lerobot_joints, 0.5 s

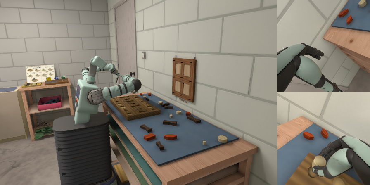R joints 113 30 -75 97 86 -87 131, 533 136 94, 0 36 -93, 100 0 0, 21, tips 14 22 104, 18 55 105, 4 55 104. L joints 96 116 -73 103 131 -67 14, 498 461 144, -1 -1 -100, -97 25 0, 81, tips 13 10 103, 18 -89 104, 3 -90 105. Torso joints 141. Base. Camera -102 -1505 568, 37 89 -27, 92 -40 -3
{"right_j1.pos": 112.9, "right_j2.pos": 29.6, "right_j3.pos": -74.8, "right_j4.pos": 97.1, "right_j5.pos": 85.6, "right_j6.pos": -87.1, "right_j7.pos": 130.6, "right_grip.pos": 26, "right_thumb_x.pos": 13.8, "right_thumb_y.pos": 21.7, "right_thumb_z.pos": 104.3, "right_index_x.pos": 17.9, "right_index_y.pos": 55.4, "right_index_z.pos": 105.3, "right_middle_x.pos": 3.9, "right_middle_y.pos": 55.0, "right_middle_z.pos": 104.5, "left_j1.pos": 95.8, "left_j2.pos": 115.9, "left_j3.pos": -73.5, "left_j4.pos": 103.1, "left_j5.pos": 131.0, "left_j6.pos": -67.5, "left_j7.pos": 13.9, "left_grip.pos": 100, "left_thumb_x.pos": 12.7, "left_thumb_y.pos": 10.4, "left_thumb_z.pos": 103.3, "left_index_x.pos": 17.8, "left_index_y.pos": -89.1, "left_index_z.pos": 104.3, "left_middle_x.pos": 3.4, "left_middle_y.pos": -89.5, "left_middle_z.pos": 105.2, "t1.pos": 141.1, "forward.pos": 0.0, "left.pos": 0.0, "turn_left.pos": 0.0}

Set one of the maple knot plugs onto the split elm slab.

{"right_j1.pos": 113.0, "right_j2.pos": 29.2, "right_j3.pos": -74.9, "right_j4.pos": 96.7, "right_j5.pos": 85.6, "right_j6.pos": -87.2, "right_j7.pos": 130.6, "right_grip.pos": 7, "right_thumb_x.pos": 14.8, "right_thumb_y.pos": 36.7, "right_thumb_z.pos": 100.3, "right_index_x.pos": 17.2, "right_index_y.pos": 45.3, "right_index_z.pos": 102.3, "right_middle_x.pos": 4.1, "right_middle_y.pos": 52.2, "right_middle_z.pos": 103.5, "left_j1.pos": 95.7, "left_j2.pos": 116.0, "left_j3.pos": -73.7, "left_j4.pos": 102.8, "left_j5.pos": 131.3, "left_j6.pos": -67.2, "left_j7.pos": 13.3, "left_grip.pos": 100, "left_thumb_x.pos": 12.7, "left_thumb_y.pos": 10.4, "left_thumb_z.pos": 103.3, "left_index_x.pos": 17.8, "left_index_y.pos": -89.1, "left_index_z.pos": 104.3, "left_middle_x.pos": 3.4, "left_middle_y.pos": -89.5, "left_middle_z.pos": 105.2, "t1.pos": 141.1, "forward.pos": 0.0, "left.pos": 0.1, "turn_left.pos": 0.0}
